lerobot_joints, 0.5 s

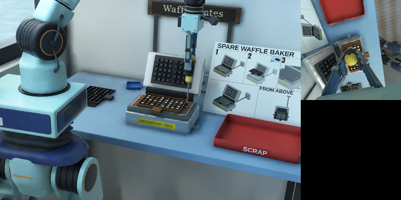R joints 31 35 -15 87 10 60 47, 438 -363 255, 0 0 -100, -100 10 0, 31. Torso joints 431. Base. Camera -1012 -571 713, 90 22 -39, 25 -97 4
{"j1.pos": 31.1, "j2.pos": 34.7, "j3.pos": -15.3, "j4.pos": 87.0, "j5.pos": 10.2, "j6.pos": 59.7, "j7.pos": 46.7, "grip.pos": 22, "t1.pos": 431.1, "forward.pos": 0.0, "left.pos": 0.0, "turn_left.pos": 0.0}

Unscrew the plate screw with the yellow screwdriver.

{"j1.pos": 41.3, "j2.pos": 34.7, "j3.pos": -0.9, "j4.pos": 86.3, "j5.pos": 0.6, "j6.pos": 59.6, "j7.pos": -13.7, "grip.pos": 15, "t1.pos": 430.8, "forward.pos": 0.0, "left.pos": 0.0, "turn_left.pos": 0.0}
